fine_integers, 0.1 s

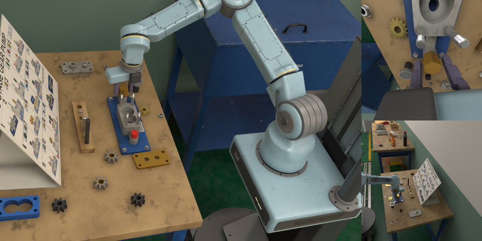R 487 -310 63, 0 -1 -100, 98 21 0, 38. Camera 821 788 1071, -32 -65 -69, -94 28 17
48745,-30989,6284,19730,24382,-141,3775

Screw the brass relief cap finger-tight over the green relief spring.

49060,-31661,6273,14299,27917,-56,3775
